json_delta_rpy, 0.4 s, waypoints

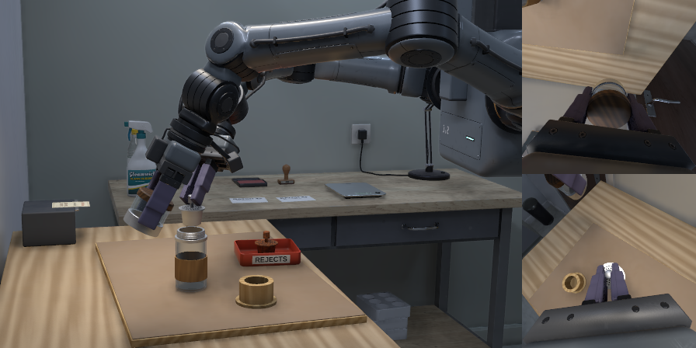R 620 80 1237, 35 52 -78, 82 -57 0, 13. L 694 285 1255, 47 3 -88, -8 100 -1, 60. Base. Camera 660 1487 1544, -12 -98 -19, -99 12 1

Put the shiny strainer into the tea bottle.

{"right": {"position": {"x": 1.1, "y": 1.0, "z": -9.4}, "rotation": {"roll": 0.0, "pitch": 0.0, "yaw": -1.0}, "grip": 0.00}, "left": {"position": {"x": 0.3, "y": -0.1, "z": 0.7}, "grip": 0.54}, "base": {"forward": -0.1, "left": 0.1, "turn_left": 0.0}}
